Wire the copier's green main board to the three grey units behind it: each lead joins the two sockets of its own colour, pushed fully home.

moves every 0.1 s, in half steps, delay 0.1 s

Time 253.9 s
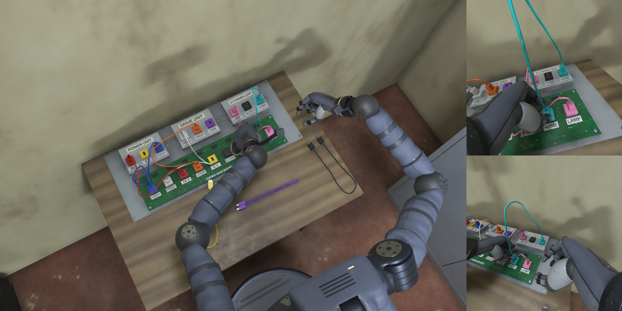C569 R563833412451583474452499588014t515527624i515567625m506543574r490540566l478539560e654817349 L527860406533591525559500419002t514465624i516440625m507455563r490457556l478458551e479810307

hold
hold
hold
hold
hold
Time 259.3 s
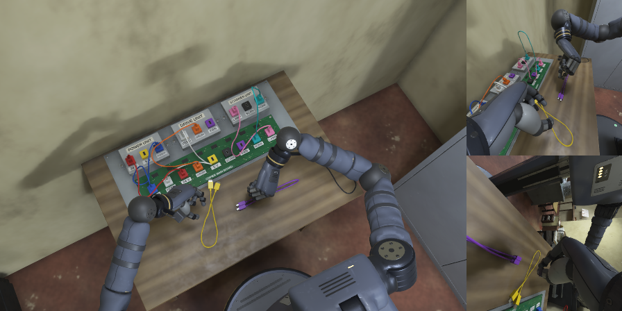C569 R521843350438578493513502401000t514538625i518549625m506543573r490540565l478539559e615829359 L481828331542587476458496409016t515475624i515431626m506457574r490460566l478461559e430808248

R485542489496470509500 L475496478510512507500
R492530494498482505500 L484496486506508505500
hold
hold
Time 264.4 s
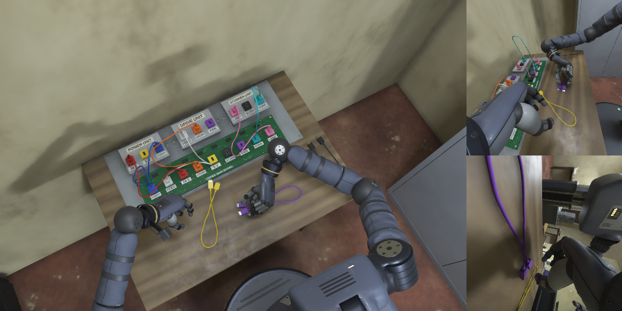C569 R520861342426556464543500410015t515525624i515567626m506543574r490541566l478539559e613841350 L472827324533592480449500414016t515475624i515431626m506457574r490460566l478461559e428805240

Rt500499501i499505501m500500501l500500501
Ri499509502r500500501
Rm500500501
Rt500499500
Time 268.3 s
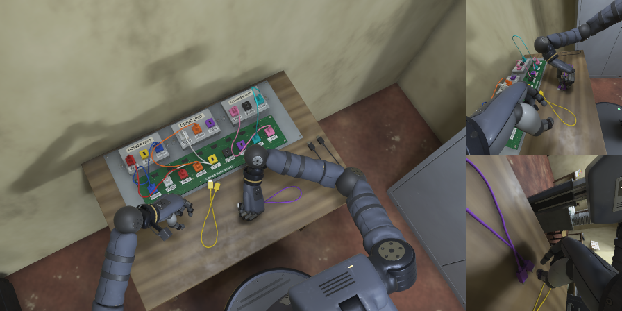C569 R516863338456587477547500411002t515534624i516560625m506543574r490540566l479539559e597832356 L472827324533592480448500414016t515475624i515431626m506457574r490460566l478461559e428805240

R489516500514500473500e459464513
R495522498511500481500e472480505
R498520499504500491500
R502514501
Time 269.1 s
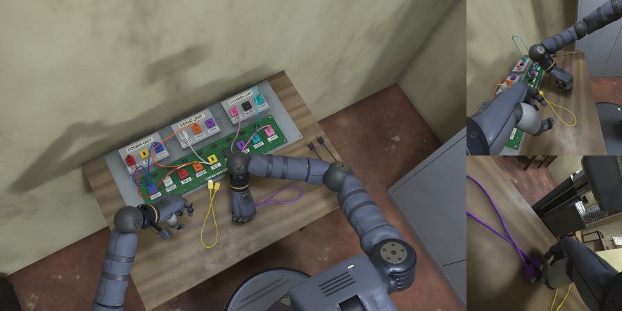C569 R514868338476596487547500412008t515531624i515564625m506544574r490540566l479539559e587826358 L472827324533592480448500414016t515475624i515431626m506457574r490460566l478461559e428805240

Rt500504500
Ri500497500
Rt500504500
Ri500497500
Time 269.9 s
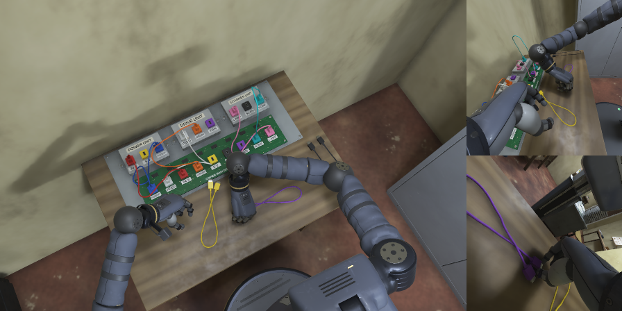C569 R514868338476596487547500412002t515536624i515561625m506543574r490540566l478539559e587826358 L472827324533592480448500414016t515475624i515431626m506457574r490460566l478461559e428805240

Rt502516494i503484494
Rm500500497r500500497l501501497
Rt501514495m500500497r500500497l501501498
Rm500500497l500500498
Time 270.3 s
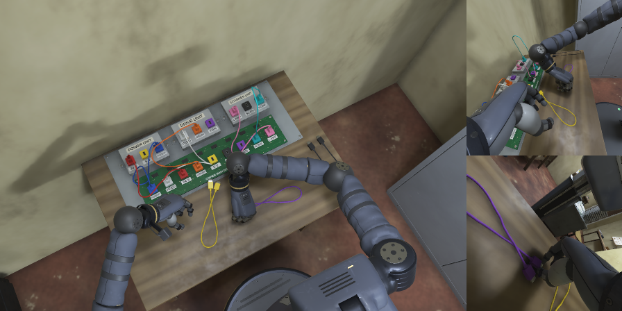C569 R514868338476596487547500412000t515538624i516559625m506544571r490540562l479540556e587826358 L472827324533592480448500414016t515475624i515431626m506457574r490460566l478461559e428805240

Rm500500497r500500497l500500498
hold
R501500498t502514495m500500497r500500497l500501498
R502498495
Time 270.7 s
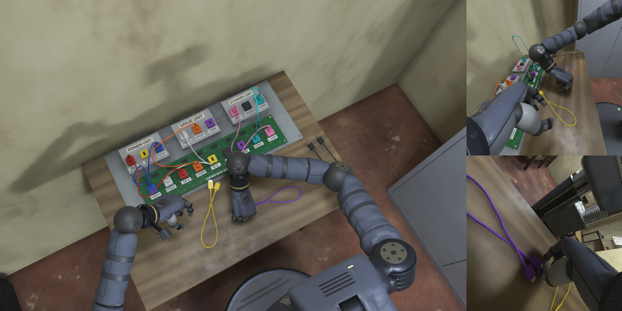C569 R514868338476596487547500412000t515537624i517559625m507544567r491540559l479540554e587826358 L472827324533592480448500414016t515475624i515431626m506457574r490460566l478461559e428805240

R504496491m500500497r499501498l500501498
R505496485
R506498481
R507500479m500501498r500501499l500501499
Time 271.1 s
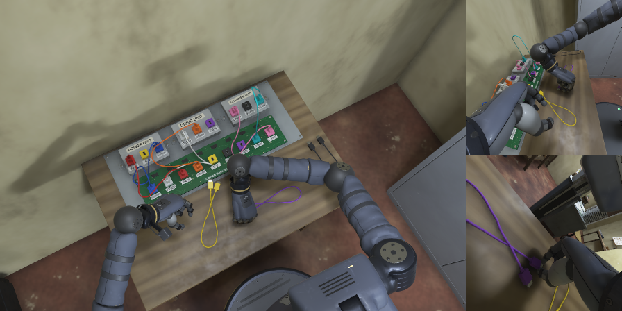C569 R515868336476596487547500412000t515537624i517559625m507544564r490541557l478541551e588826358 L472827324533592480448500414016t515475624i515431626m506457574r490460566l478461559e428805240

R507500479
R506502483
R503504488t502511496i501489496r500501500
Rt501504499i500496499r499500500
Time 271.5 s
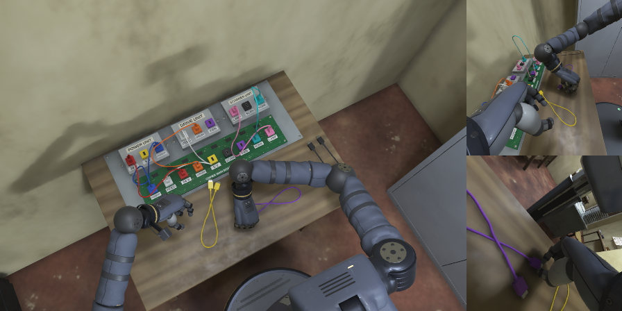C569 R516868332476596487547500412000t515537624i517559625m507545562r490542556l478542551e590828358 L472827324533592480448500414016t515475624i515431626m506457574r490460566l478461559e428805240

R501500498t500499500i500501500m500500501r500499500
Rt500498500i501502500r500499500
Rt500497500i500503500
Rt500496500i500504500
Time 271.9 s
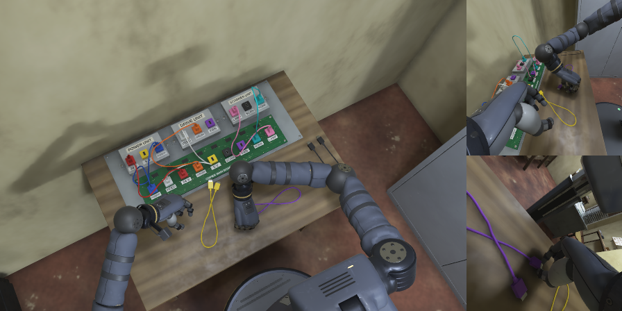C569 R516868331476596487547500412003t515535624i517561625m507545563r490541556l478542551e590828358 L472827324533592480448500414016t515475624i515431626m506457574r490460566l478461559e428805240

Rt500493500i499505500m500499505r500498503l500500503
Ri499503500m500498507r500499506l500499503
Rt500495500m500499507r500499505l501498506
Rm500500502l500499503
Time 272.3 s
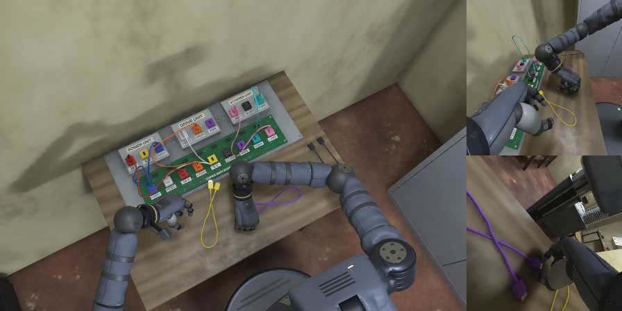C569 R516868331476596487547500412011t515529624i516566625m507543569r490540560l478541553e590828358 L472827324533592480448500414016t515475624i515431626m506457574r490460566l478461559e428805240

Ri499501501m500500502r500500502
R500492500m500500502r500500502l500500502
R500486500499500502500r500500502
R504482502495500511500m499500502r500500502
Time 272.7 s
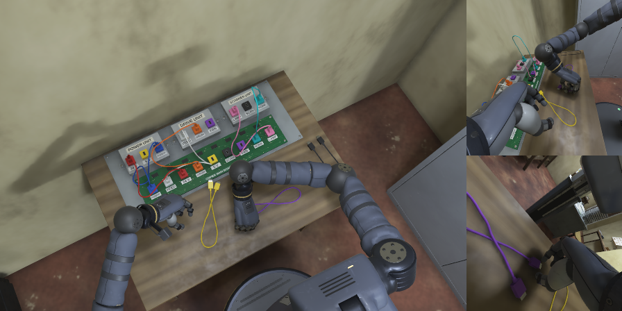C569 R516867331475596487547500412013t515527624i515568626m507543572r490540563l478540557e590828358 L472827324533592480448500414016t515475624i515431626m506457574r490460566l478461559e428805240

R507482503489500519500m499500502r500500502l500500501
R511488505487500525500
R515494507485500528500m500501501r500501501
R516496509484500530500m500501501l501499501
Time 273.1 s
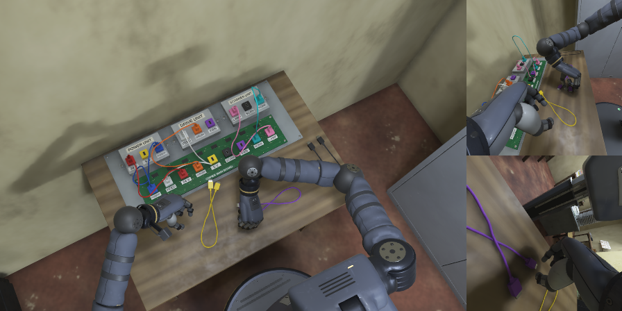C569 R517864332461590479547500412013t515527624i515568626m506543573r490540565l478540558e596830358 L472827324533592480448500414016t515475624i515431626m506457574r490460566l478461559e428805240

R516496509484500530500
R514498508485500528500
R515498507485500528500e547514488
R515498507484500530500
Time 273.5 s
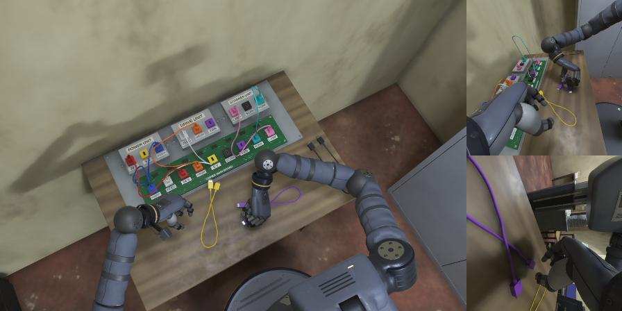C569 R520863333442576469547500412014t515527624i515568626m506544574r490540566l479539559e607834356 L472827324533592480449500414016t515475624i515431626m506457574r490460566l478461559e428805240

R514498508484500530500
R512498508487500525500
R509500504490500517500
R504500502494500508500
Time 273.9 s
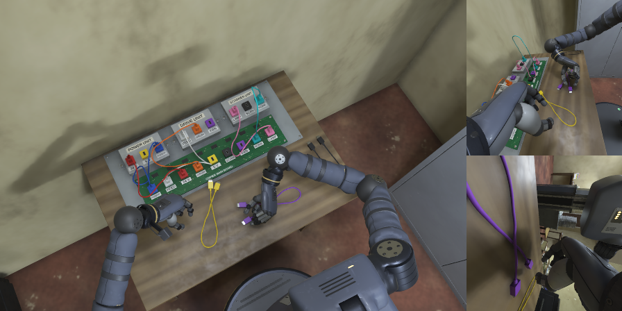C569 R522861335428558462547500412014t515527624i515568626m506544574r490540566l479539559e616838352 L472827324533592480448500414016t515475624i515431626m506457574r490460566l478461559e428805240

hold
hold
hold
hold
R500506500501494498500
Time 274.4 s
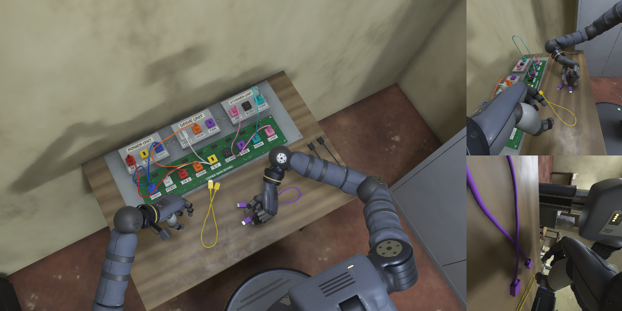C569 R522861335427556461547500412014t515527624i515568626m506544574r490540566l479539559e617839352 L472827324533592480448500414016t515475624i515431626m506457574r490460566l478461559e428805240

R498516499504488495500
R496526500506484492500
R497530503507484490500
R497526501505490494500
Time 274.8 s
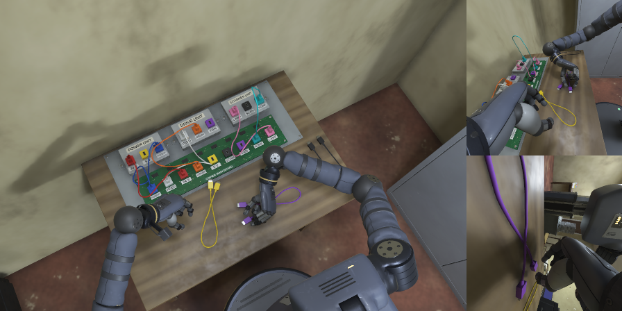C569 R522866335434561456555500417014t515527624i515568626m506544574r490540566l479539559e613838352 L472827324533592480448500414016t515475624i515431626m506457574r490460566l478461559e428805240

R500518500
hold
hold
Rt501503501i501494500
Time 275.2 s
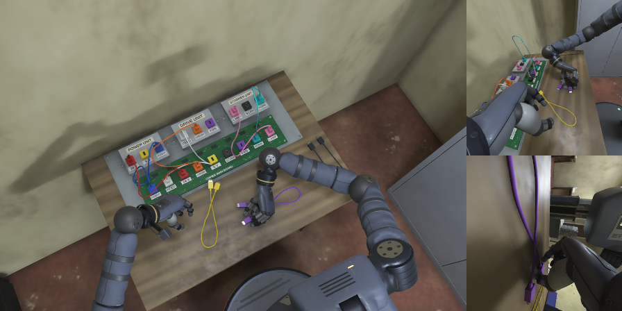C569 R522869335436563455557500418014t515527624i515568626m506544574r490540566l479539559e610839352 L472827324533592480448500414016t515475624i515431626m506457574r490460566l478461559e428805240

Ri501493500
R500500500t501504500i501492499
Rt500505500i501493500
Rt500505500i501494500
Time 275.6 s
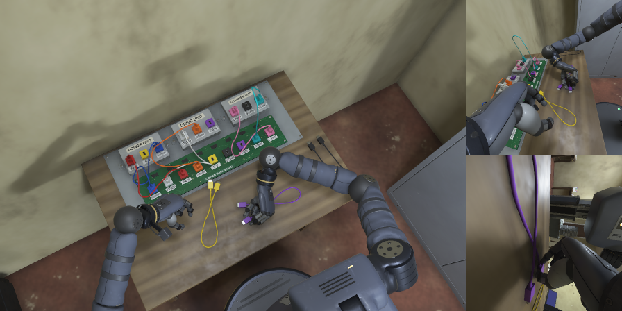C569 R522869335436563456557501418007t515530625i516560626m506544574r490540566l479539559e610839352 L472827324533592480448500414016t515475624i515431626m506457574r490460566l478461559e428805240

Rt500507498i501493497
Rt502520493i503480491m500500497r500500498l500500498
Rt504532485i506469483r500500497
Rt503527489i505475488m500500497l501500497
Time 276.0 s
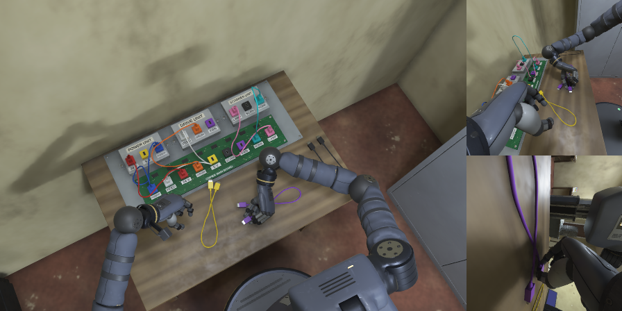C569 R522869335436563456557501418004t515532624i516558625m506544573r490540565l479539558e610839352 L472827324533592480448500414016t515475624i515431626m506457574r490460566l478461559e428805240

Rt502518494i503483493m500500497r500500497
Rt502515495i503485494m500500497r500500497l501501498
Rm500500497l500500498
Rm500500497r500500497l500500498
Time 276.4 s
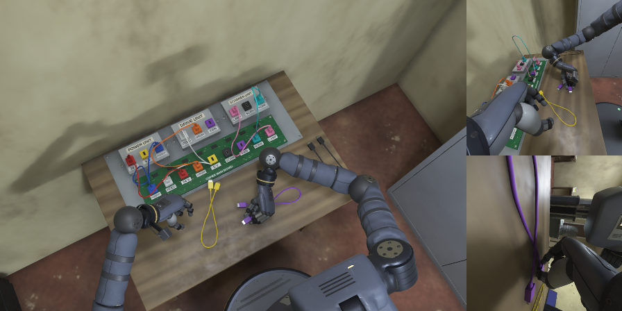C569 R522869335436563456557501418004t515532624i516558625m506544569r490540561l479540555e610839352 L472827324533592480448500414016t515475624i515431626m506457574r490460566l478461559e428805240

hold
R500494500t501515495m500500497r500501497l500501498 L503500503500502500500
R500486500 L506500507
R498472504m500500497r500501498l500501498 L510500511500502500500
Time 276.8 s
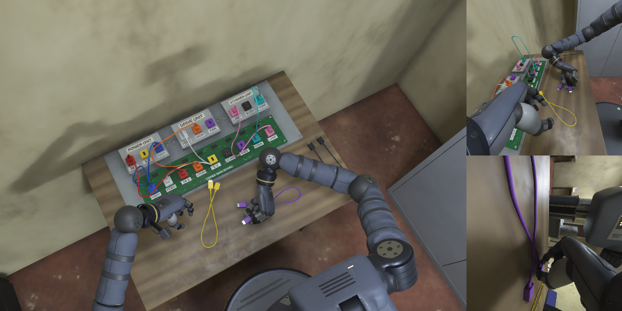C569 R522868335436563456557501418004t515532624i517558625m506544566r490541558l479540553e610839352 L472827324533592479448500415016t515475624i515431626m506457574r490460566l478461559e428805240

R495458506503502499500 L513500515500504500500
R491444509508506501500 L514500517
R490436513513510506500t502515495m500501499r499501499l500501499e508472521 L518500519502504501500
R487432514520512509500 L520498520502504501500
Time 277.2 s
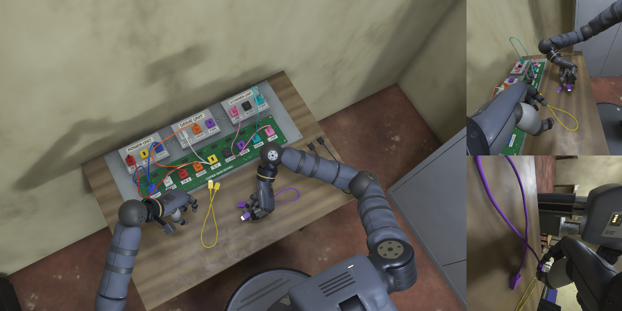C569 R520858337434564460555505416004t515532624i517558625m506544564r490541557l478541552e610836355 L475827328533592479446500416016t515475624i515431626m506457574r490460566l478461559e429806244

R487430514524516511500t503517494i502483493r499501499 L519498522500504500500
R486430516524520511500t503515495i502485494r500501499 L517500521500504500500
R486430518523524512500t503519493i503482492 L517500521500506500500
R485430515522526514500t502518494i502483493m500500499 L520500520
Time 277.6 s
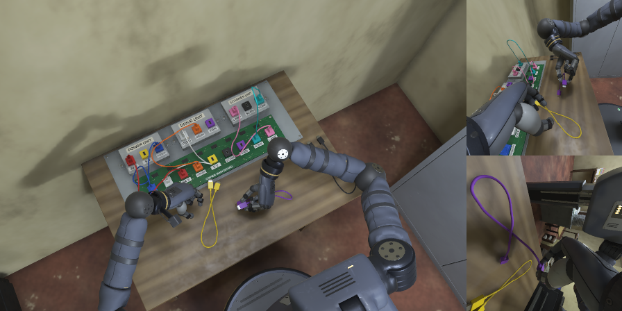C569 R517842341425564481542524412005t516532624i517558625m506545563r490542556l478542551e613829359 L479827332532592478443500418016t515475624i515431626m506457574r490460566l478461559e430807251

R485432515520526513500t502517494r500501500 L518500519500504500500
R485432515517526512500t502515495i501485494 L517500521500504500500
R485430515514528513500 L519500522500504500500
R485432515511530514500 L517500521500504500500
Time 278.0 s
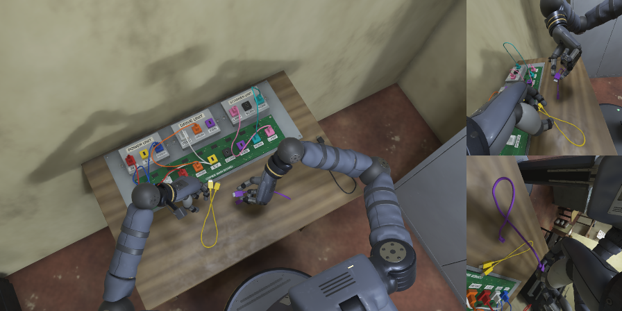C569 R513827345418557507520540411005t516532624i516558625m506545562r490543556l478542551e614823362 L483827337531592476440500420016t515475624i515431626m506457574r490460566l478461559e432808257

R484432517509532515500 L518500519500506500500
R482432516507532514500 L520498520
R482432516502532514500 L517498521502504501500
R482432516498532514500 L517500521502506501500
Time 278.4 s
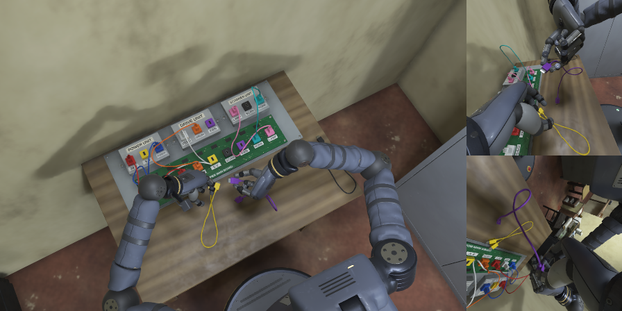C569 R509811350417547530494546412005t516532624i516558625m506545562r490543556l478542551e613818365 L487827342530592475437500422016t515475624i515431626m506457574r490460566l478461559e434808264

R482430516496532514500 L518500519
R482430516492530512500 L518500519500504500500
R482430516487530510500 L517500521500504500500
R481430518483530508500 L519500522500504500500
